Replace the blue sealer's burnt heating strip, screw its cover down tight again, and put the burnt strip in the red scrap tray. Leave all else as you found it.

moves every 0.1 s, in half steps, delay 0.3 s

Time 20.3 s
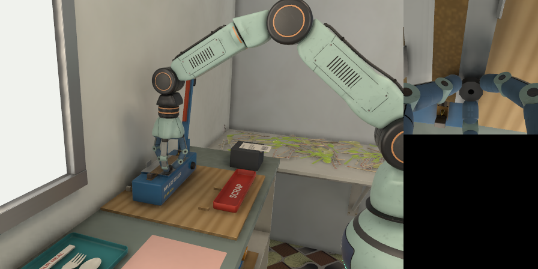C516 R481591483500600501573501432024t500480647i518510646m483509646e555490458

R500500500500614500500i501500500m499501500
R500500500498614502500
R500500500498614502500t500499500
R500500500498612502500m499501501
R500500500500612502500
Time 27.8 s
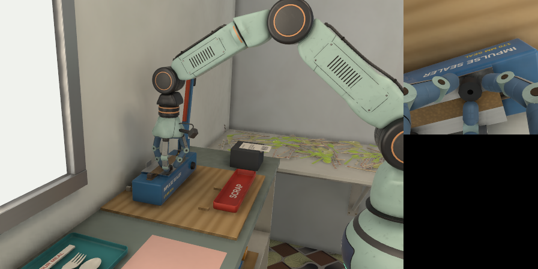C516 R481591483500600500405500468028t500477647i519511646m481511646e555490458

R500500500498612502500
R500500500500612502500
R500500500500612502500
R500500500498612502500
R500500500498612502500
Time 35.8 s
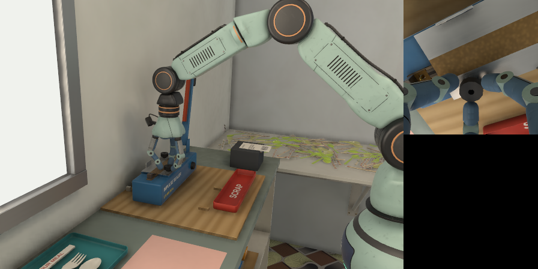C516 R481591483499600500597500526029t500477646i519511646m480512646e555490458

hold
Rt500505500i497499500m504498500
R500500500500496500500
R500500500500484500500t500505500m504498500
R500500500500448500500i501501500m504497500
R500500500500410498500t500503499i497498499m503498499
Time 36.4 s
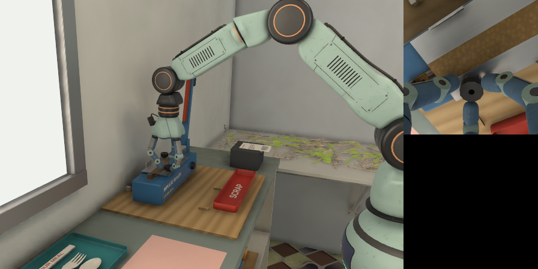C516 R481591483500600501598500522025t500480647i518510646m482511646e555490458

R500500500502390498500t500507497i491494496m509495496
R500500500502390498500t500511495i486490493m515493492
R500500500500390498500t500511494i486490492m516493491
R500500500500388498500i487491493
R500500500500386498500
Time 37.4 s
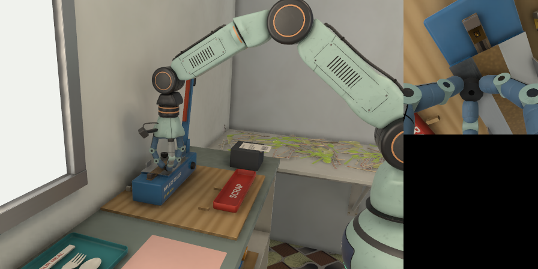C516 R481591483500600500463500593020t500483646i516509646m484509646e555490458

R498500500500386498500
R498500500502388498500
R498498498502390498500
R498500498500386498500
R500500500500388498500
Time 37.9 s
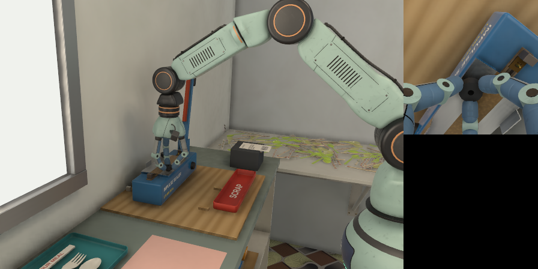C516 R481591483499600500401499514020t500482646i516509646m484508646e555490458

R500500498502388498500m515495492
R500500498502386498500
R500500498500386498500
R500500498500386498500
R500500498502386498500
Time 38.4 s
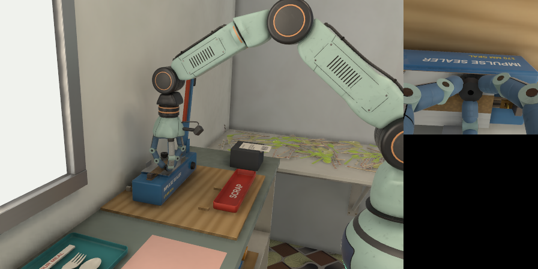C516 R481591483500600501438500421020t500482646i516509646m484508646e555490458

R500500498502388498500
R500500500500388498500
R500500500500388498500
R500500500500394500500
R500500498500432500500
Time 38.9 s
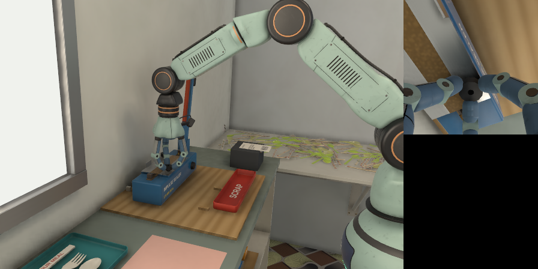C516 R481591483500600501538501407019t500482646i516508646m485508646e555490457

hold
R500500500
hold
Rt500508497i490495495m510495495
R500498500500504500500t500503499i496498499m504498499
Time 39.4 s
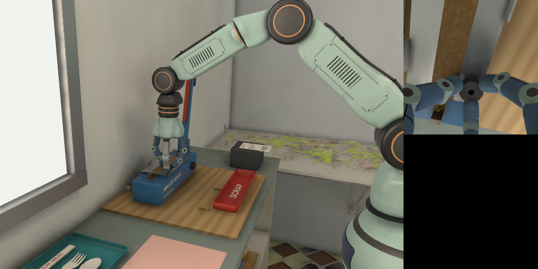C516 R481591483500600500584500446020t500482646i517508646m485509646e555490458

R500498500500514500500t500499500i501500500m499501500
R500498500500552502500t500497500i502501500m498501500
R500500500500590502500
R500500500500610502500
R500500500498612502500
R500500500498612502500i500501500m499501500
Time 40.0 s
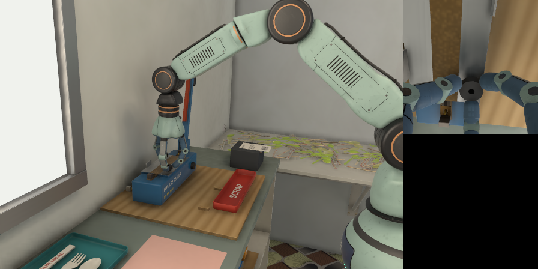C516 R481590483499600501567501425024t500480646i519509646m483511646e555490457

R500500500498614502500t500499500
R500500500500614500500m498501500
R500500500500612500500i501501500
R500500500498614502500
R500500500498612502500i501501501m499500501
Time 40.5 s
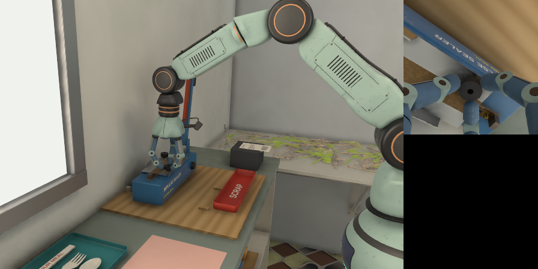C516 R481590483499600500470500405026t500478646i519510646m482511646e555489458

R500500500500612502500
R500500500500614502500t500499500
R500500500498614502500
R500500500498612502500
R500500500500612502500
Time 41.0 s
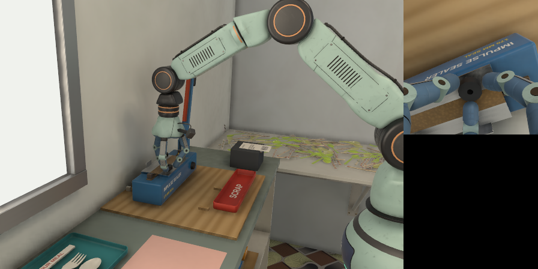C516 R481590483500600501402500479029t500478646i520511647m480511647e555490457

R500500500500614502500
R500500500498612502500
R500500500498614502500
R500500500500612502500
R500500500500612502500
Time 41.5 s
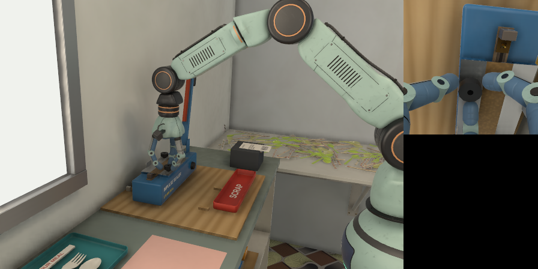C516 R481590483500600501434499575030t500477646i520511647m480511647e555490457

R500500500498614502500
R500500500498612502500
R500500500500614502500
R500500500500612502500
R500500500500612502500
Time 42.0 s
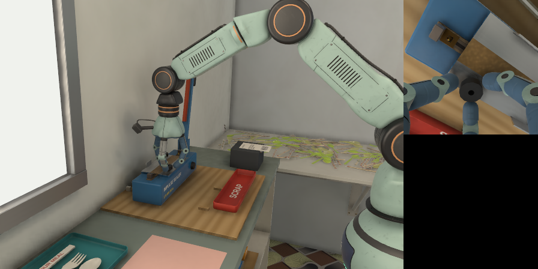C516 R481590483500600500532500595030t500477646i520511647m480511647e555490458

R500500500498604502500
R500500500498564500500
R500500500500524500500
hold
hold
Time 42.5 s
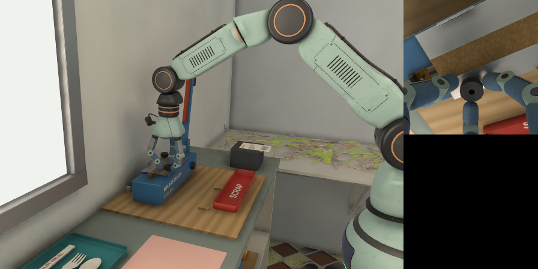C516 R481590483499600500597500526030t500477646i520511647m480511647e555490458

R500500500500496500500t500504501i495497500m505497500
R500500500500484500500
R500500500500446498500t500505500i495497499m505497499
R500500500500408498500t500506499i499500499m501500499
R500500500502390498500t500502499i498498499m502500499
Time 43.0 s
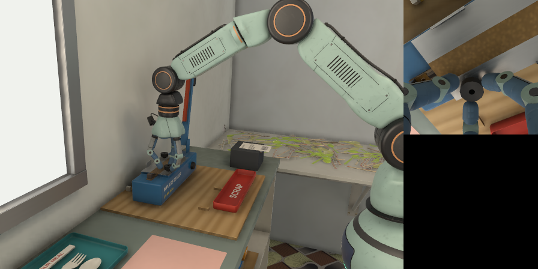C516 R481590483500600500597500524026t500479647i518510647m482510647e555490457

R500500500502388500500t500505498i492494497m508496497
R500500500500386498500t500509496i486491493m515493493
R500500502500386498500t500512495i483489491m518491491
R500500500500386498500t500512494
R500500500500384498500i485490491
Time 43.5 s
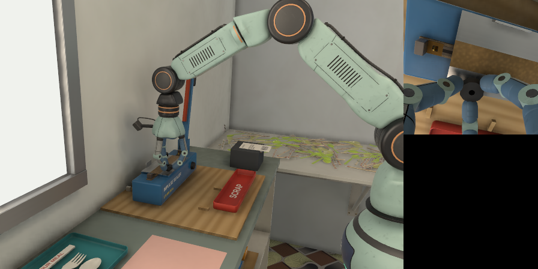C516 R481590483499600501543500590021t500482647i516510647m483509647e555489457

R500500500502386498500m518493491
R500500500502386498500
R500500500500386498500
R498500500500386498500
R498500500500386498500
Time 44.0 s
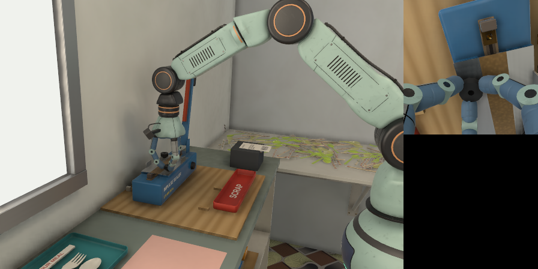C516 R481590483500600501442499582019t500483646i515509647m483508647e555490457

R500500500500386498500
R500500500500384498500
R498500500502386498500
R498500500502386500500
R500500498500386498500
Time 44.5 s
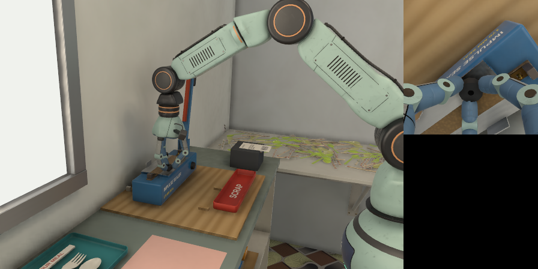C516 R481590483500600500401500489019t500483646i515509646m484508647e555490458

R500500500500386498500
R498500500502384498500
R500500498502386498500
R500500498500386498500
R500500500500388498500
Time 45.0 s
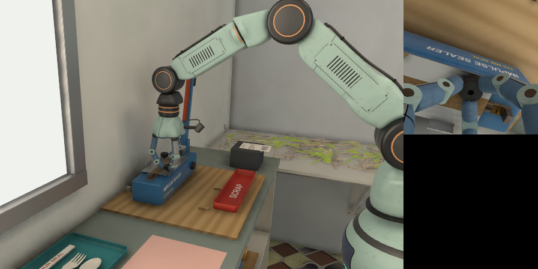C516 R481590483500600500462500408019t500482646i516509646m484508647e555490458

R500500500502386500500
R500496500502394500500
R500494500500408498500
R500496500500446498500
Ri484492492
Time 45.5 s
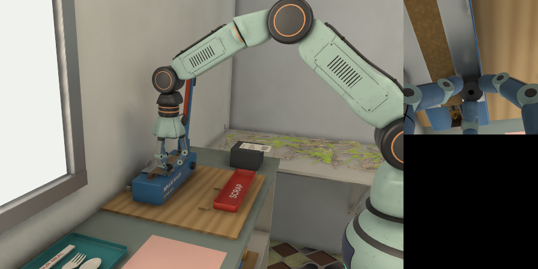C516 R481590483499600501562501422019t500482646i516508646m485509647e555490457

hold
hold
R504478498
R510460495500508500500
R531458486500536502500
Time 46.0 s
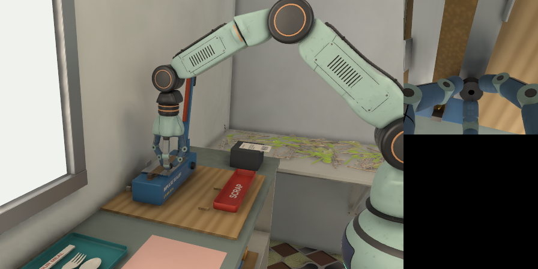C516 R481590483500600501584500446019t500483646i516509647m485509647e556489457

R551470477500564502500
R558484473498578500500
R553498475498584500500
R545514478500584500500
R541526482498584500500i483493492m516491491
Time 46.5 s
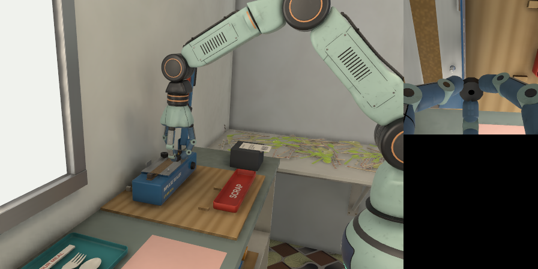C516 R489581479499600501562501422019t500483646i516509647m485509647e563482455

R533540486498584500500
R523550489498582500500
R510566495500576500500
R504578498500564500500
R500580500500540500500
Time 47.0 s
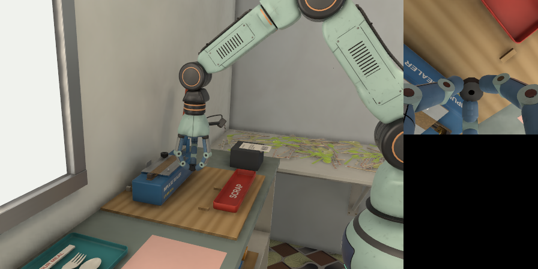C516 R500588474500600501489500401019t500483646i516510647m484508647e569476452

R500570500
R500552500t500510495i485492492m515493492
R500534500t500509496i487493493m514494493
R500516500t500507497i488494494m512495494
hold
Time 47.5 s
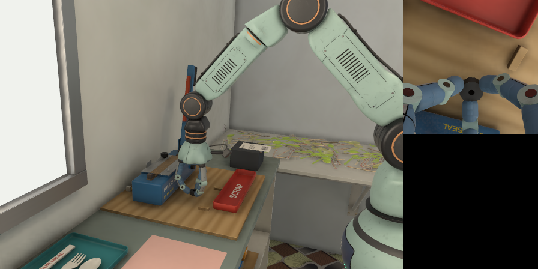C516 R501607474500600501452501412019t500483646i516510647m484508647e561483454

Rt500508497i487494494m513494494
hold
Rt500506498i490495496m510495496
Rt500502499i497498499m504498499
Rt500499500i501501500m499501500
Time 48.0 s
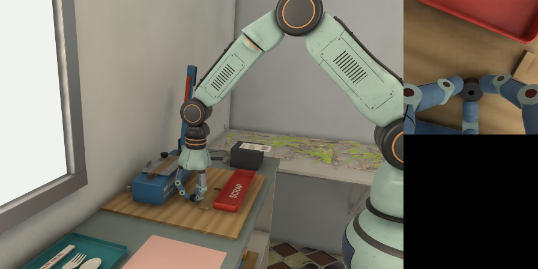C516 R501610474500600501452501412020t500482646i516510647m484509647e559485455

Rt500497500i503502500m498502500
Rt500495500i504503500m496503500
Rt500489499i509505499m491506499
Rt500492500i507504500m493504500
Ri504502500
Rm499501500
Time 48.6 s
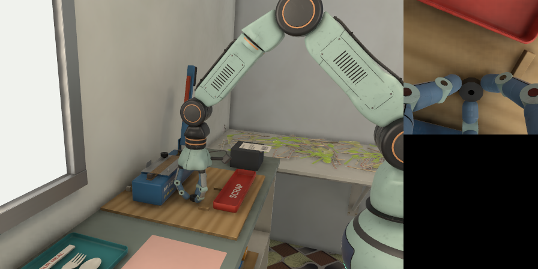C516 R501610474500600501452501412026t500479647i519511647m481510647e559485455

R500498500
R500490500
R500468500
R500446500500504502500
R500424498502526508500
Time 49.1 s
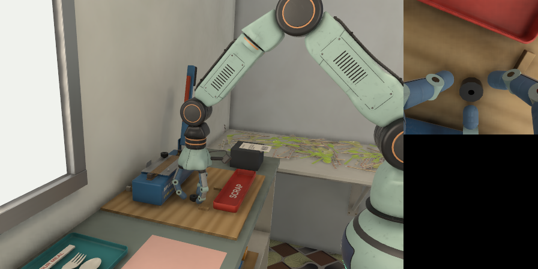C516 R501610474500600501452501412041t500471647i525515647m475514647e559485455

R502414498501552514500
R500416502503564522500
R498428508503566528500
R491442518498566530500
R485452527494568530500
